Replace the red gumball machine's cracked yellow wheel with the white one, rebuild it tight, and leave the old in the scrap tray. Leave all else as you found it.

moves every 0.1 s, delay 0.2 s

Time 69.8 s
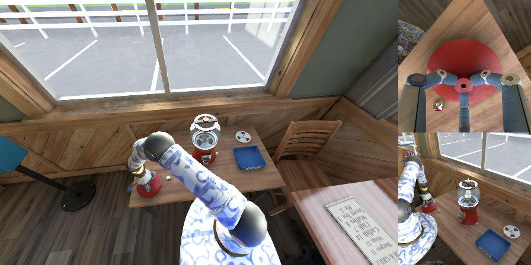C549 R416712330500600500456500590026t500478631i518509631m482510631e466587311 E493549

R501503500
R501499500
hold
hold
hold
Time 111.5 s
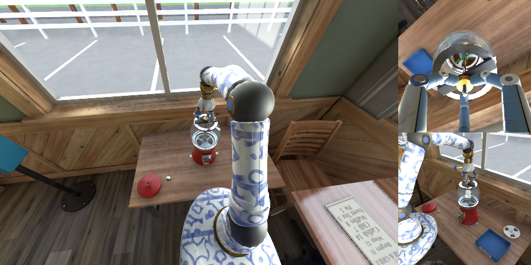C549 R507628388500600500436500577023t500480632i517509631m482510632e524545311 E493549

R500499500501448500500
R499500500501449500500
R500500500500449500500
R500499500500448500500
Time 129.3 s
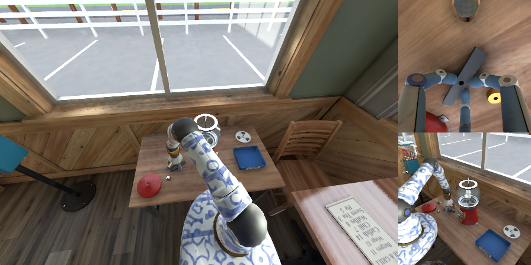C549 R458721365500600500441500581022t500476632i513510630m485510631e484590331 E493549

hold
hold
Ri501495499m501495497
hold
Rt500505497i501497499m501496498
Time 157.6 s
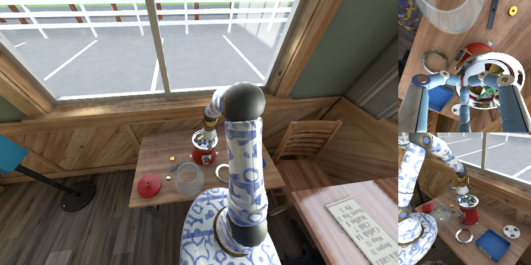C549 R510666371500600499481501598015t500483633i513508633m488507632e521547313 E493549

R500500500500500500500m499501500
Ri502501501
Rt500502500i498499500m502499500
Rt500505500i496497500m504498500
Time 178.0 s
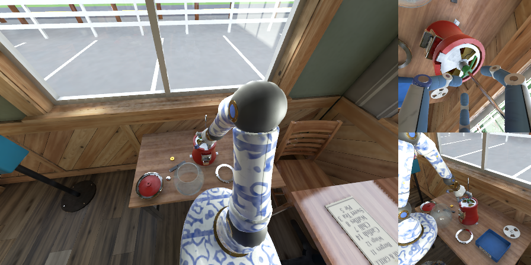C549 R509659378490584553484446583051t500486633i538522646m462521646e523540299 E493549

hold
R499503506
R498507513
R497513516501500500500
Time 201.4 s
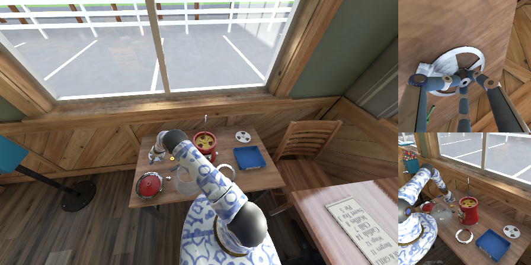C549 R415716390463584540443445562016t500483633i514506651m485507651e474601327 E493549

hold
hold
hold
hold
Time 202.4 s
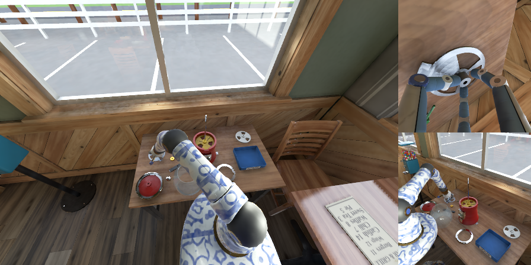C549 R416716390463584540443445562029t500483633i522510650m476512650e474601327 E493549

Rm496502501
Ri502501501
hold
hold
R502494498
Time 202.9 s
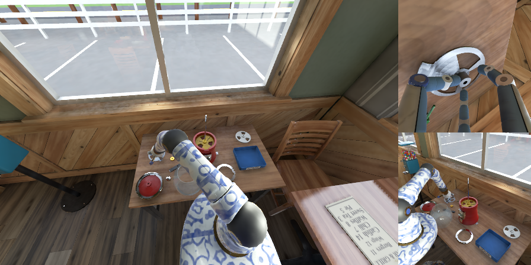C549 R416716390463584540443445562047t500483634i535517652m466518652e474601327 E493549

R504486495
R504477496501499500500i500501498m500501498
R503470498i501502497m499502497
R505460498501499500500i503503497m498503497
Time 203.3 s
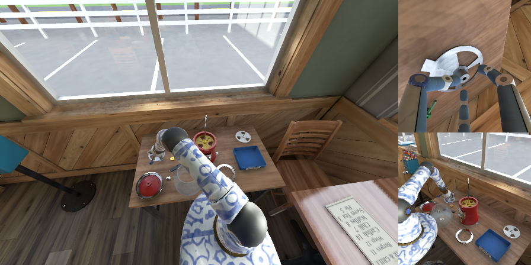C549 R417712388463584540443445562047t500483634i534517652m466518652e475597326 E493549

R509452495i502503497m498502497
R516451491500499501500
R522454489501498501500i500501498
R528459486
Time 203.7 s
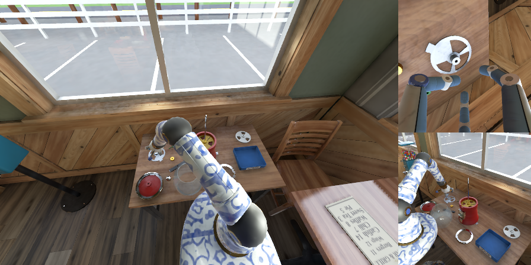C549 R420693386461583541443444560049t500483634i536520648m465520648e479582323 E493549

R533463483501500501500
R538469480
R541474478500500501500m500500499
R543480478501501501500
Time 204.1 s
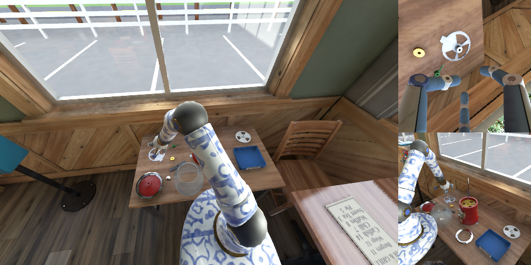C549 R433676380459581542443442558050t500483634i536520647m464520647e491563318 E493549

R545484478501502501500
R547486478501503501500
R548486480501504501500
R548485483501506501500
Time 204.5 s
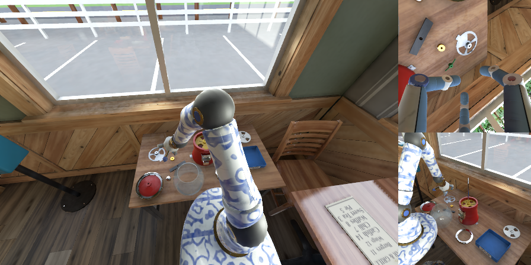C549 R449668371459580544445440558050t500483634i536520647m464520646e505550311 E493549

R549484486501508501500
R549483491501510501500
R549481497501513500500
R547480506500515500500
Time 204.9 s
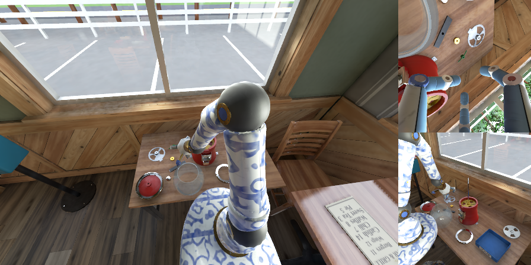C549 R470662363461578549451437561050t500483634i536520647m464520646e517541301 E493549

R545480514501516500500
R543483520501518500500
R537489522501517500500
R530501520501515500500
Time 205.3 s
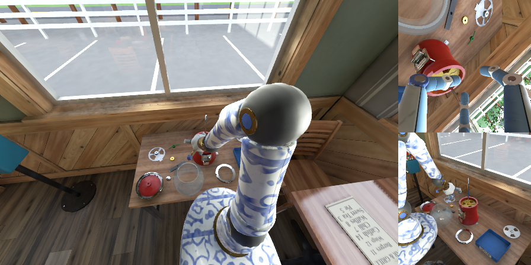C549 R493652366473576559468436570050t500483634i536520647m464520646e525536290 E493549

R524514516501513500500
R517527512501511500500
R511534508501509499500
R506531504501507499500
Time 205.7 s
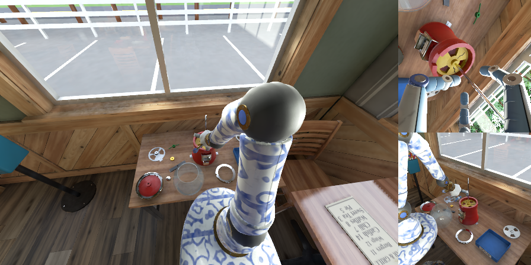C549 R505653373484576563483435574050t500483634i536521647m464520646e525537292 E493549

R503523501501504500500
R501511499
R500503499
hold
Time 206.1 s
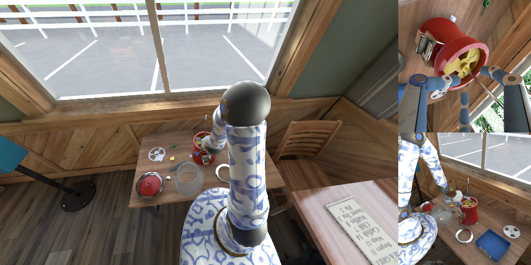C549 R508667376491575566490434574050t500483634i536521647m464520646e520543306 E493549

hold
Rt500498507i494496500m506497500
Rt500511504
Rt500514500
Rt500522490i497499500
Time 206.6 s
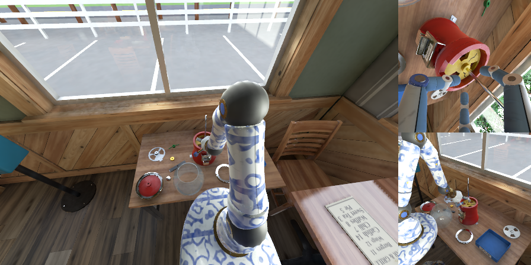C549 R508667376491575566490434574049t500483635i535520647m465520646e519544307 E493549

Rt500523484
Rt500521483
Rt500518484
Rt500516484
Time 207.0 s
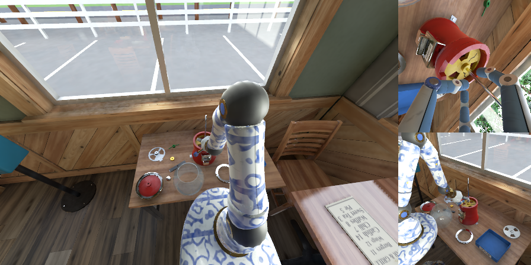C549 R508667376491575566490434574033t500504630i530517647m470517646e519544307 E493549

Rt500511484
Rt500506488
Rt500502493
Rt500500495
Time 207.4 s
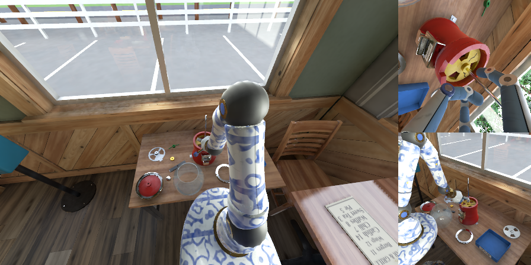C549 R508667376491575566490434574047t500526609i529517647m470517646e519544307 E493549

R500501502
R500505508
R499509515500501500500t500500499
R498514520
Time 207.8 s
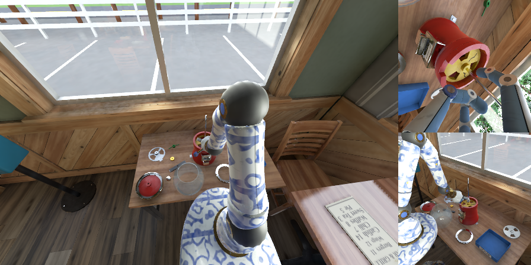C549 R508667376491575566490434574048t500528601i529517647m470517646e519544307 E493549

R498518519
R500518512t500500501
R500515504500500500500
R500509500t500500502
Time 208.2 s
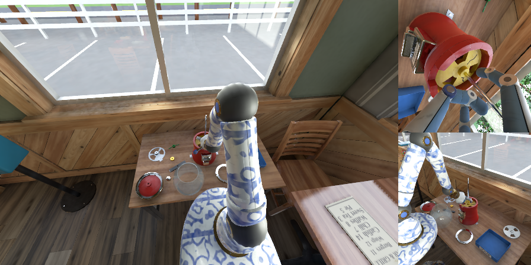C549 R508673383492575565491434575048t500528600i529517647m470517646e518549315 E493549

hold
Rt500500502
hold
hold
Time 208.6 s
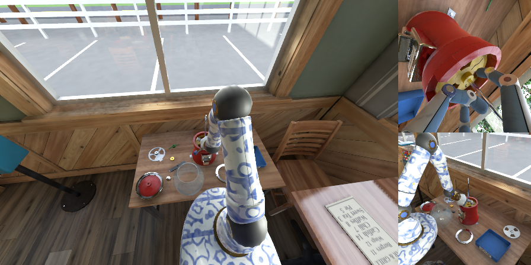C549 R508677384492575565491434575048t500528602i529517647m470517646e517553319 E493549

R500502500
R500504500
R500505500
R500505499
R500505499
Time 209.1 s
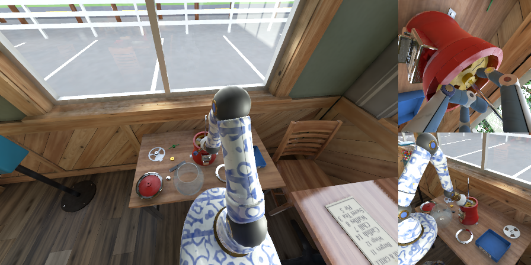C549 R508679384492575565491434575048t500528603i529517647m470517646e517553320 E493549

R499505500
R500499500
hold
hold
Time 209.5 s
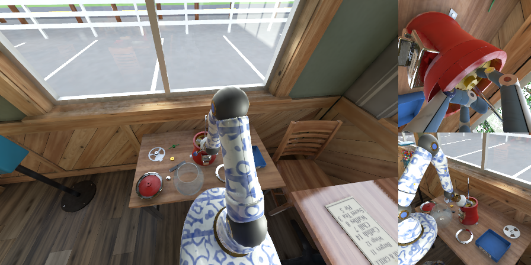C549 R507680384492575565491434575049t500529602i529517647m470517646e516555322 E493549

hold
hold
hold
R500498500
R500497500
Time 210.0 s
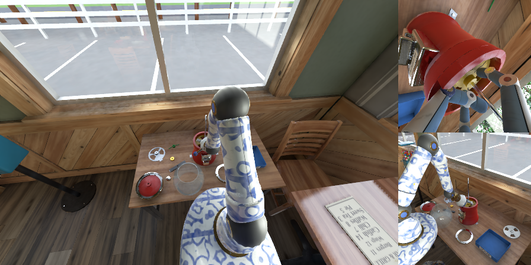C549 R508680384492575565491434575048t500528603i529517647m470517646e517554321 E493549

R500497500500499500500
hold
hold
hold
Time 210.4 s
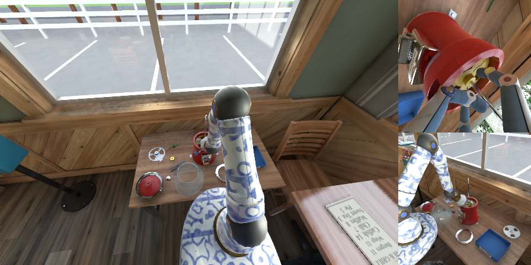C549 R508679384491575565490434575048t500528603i529517647m470517646e517554321 E493549

Ri490494502m509495503
Ri491495503
Ri491495502m509495502
Ri489493500m511493500
Ri488492498m513493498
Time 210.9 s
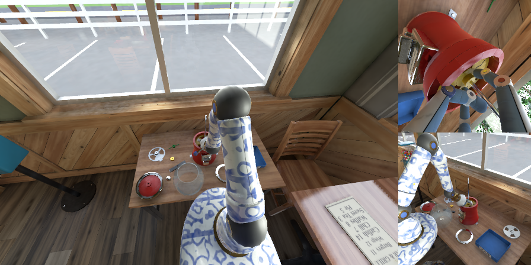C549 R508679384491575565490434575038t500528603i523513649m476514649e517554320 E493549

Ri488492498m513492497
Ri486492497m515492496
Ri485492496m516492495
Ri485493495m515493495
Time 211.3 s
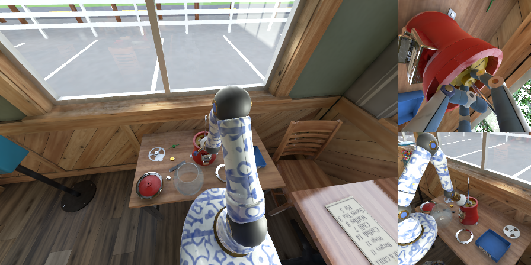C549 R507678385491575566490434574031t500528603i519510651m482509650e517554320 E493549

hold
Rm515494494
hold
R500501500
R500494501
R500484503
R500469502
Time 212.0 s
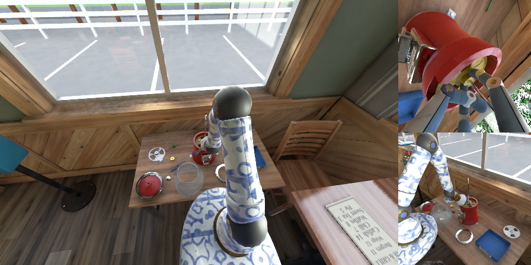C549 R507678385491575566490434574030t500528603i519509652m482508651e517553320 E493549

R500457500500498500500
R500451500500497500500
R501447500500496500500
R501447500
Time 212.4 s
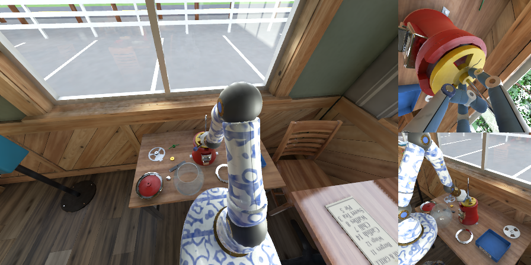C549 R507666385490575565489434574028t500528603i520505652m483505651e520545310 E493549

R501448500
R500448500
R500449500
R500453500
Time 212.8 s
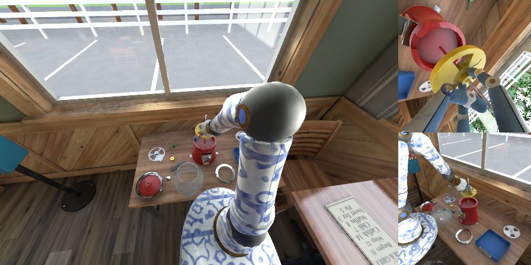C549 R508643385488575565487434574028t500528603i520505652m483504651e525536290 E493549

R500459501
R501471501
R500481500
R500492500
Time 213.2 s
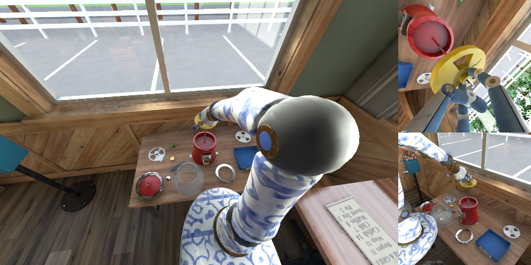C549 R508622385488575565487434574028t500528603i520505652m483504650e528533276 E493549

hold
hold
hold
R500492500
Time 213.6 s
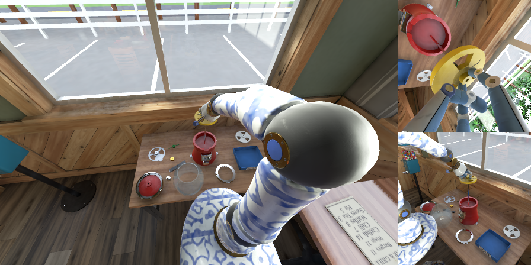C549 R508618385488575565487434574028t500528603i520505652m483504650e529532274 E493549

R500483500
R501474500
R502469500
R508469499500501500500
